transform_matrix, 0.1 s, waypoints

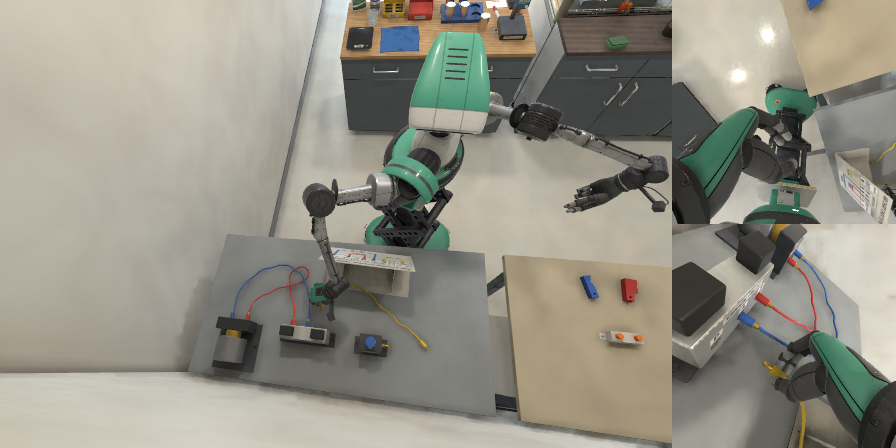R -65 -656 55, 12 0 -99, -87 -48 -10, 9, tips 17 35 124, 23 60 125, 7 58 124, -11 43 56, -22 42 51. L 492 65 347, -66 -63 -41, -19 -39 90, 29, tips 15 -25 125, 24 -69 126, 7 -69 126, -10 -40 66, -21 -39 59. Base. Camera 248 -738 1355, -34 28 -90, 80 60 -11
right matrix: 0.480 -0.870 0.116 -0.065 -0.875 -0.483 0.000 -0.656 0.056 -0.101 -0.993 0.055; gripper: 0.009; thumb: 0.017 0.035 0.124; index: 0.023 0.060 0.125; middle: 0.007 0.058 0.124; ring: -0.011 0.043 0.056; little: -0.022 0.042 0.051
left matrix: 0.728 -0.189 -0.659 0.492 -0.672 -0.389 -0.630 0.065 -0.137 0.902 -0.410 0.347; gripper: 0.029; thumb: 0.015 -0.025 0.125; index: 0.024 -0.069 0.126; middle: 0.007 -0.069 0.126; ring: -0.010 -0.040 0.066; little: -0.021 -0.039 0.059
base: 0.000 0.000 0.000

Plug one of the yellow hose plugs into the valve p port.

right matrix: 0.483 -0.867 0.117 -0.052 -0.873 -0.487 -0.003 -0.672 0.060 -0.101 -0.993 0.054; gripper: 0.000; thumb: 0.017 0.057 0.115; index: 0.021 0.048 0.121; middle: 0.006 0.048 0.119; ring: -0.010 0.042 0.056; little: -0.021 0.041 0.052
left matrix: 0.733 -0.184 -0.655 0.492 -0.666 -0.391 -0.635 0.064 -0.140 0.902 -0.409 0.347; ring: -0.010 -0.040 0.065
base: 0.000 0.000 -0.001
